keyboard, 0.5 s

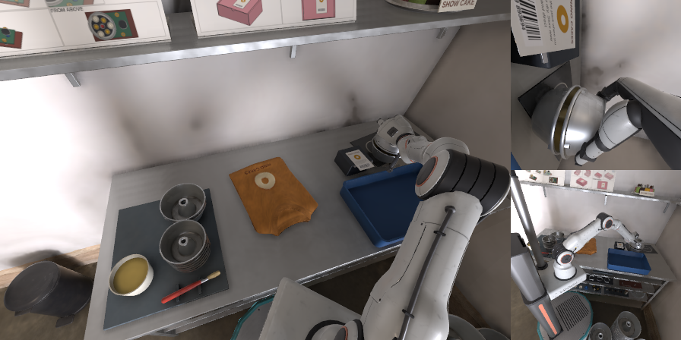R 661 648 751, 72 50 47, -51 -8 86, 133, tips 22 -12 176, 33 145 178, 8 139 179, -14 61 79, -31 60 72. Base. Head 26 50. Camera 1646, 0 77 64, 100 0 0

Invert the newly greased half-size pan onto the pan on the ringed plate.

> a2 f14 s2 k1 j1 x15
